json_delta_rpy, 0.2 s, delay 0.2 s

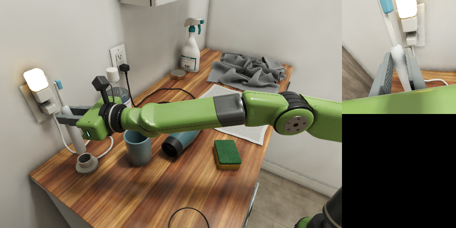R 738 362 192, 95 28 -14, 28 -96 0, 25. Camera 311 550 493, 42 -67 -61, -85 -53 0

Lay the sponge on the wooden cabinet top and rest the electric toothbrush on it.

{"arm": {"position": {"x": -17.2, "y": -9.1, "z": 24.3}, "rotation": {"roll": 1.0, "pitch": 2.0, "yaw": -1.8}, "grip": 0.11}}
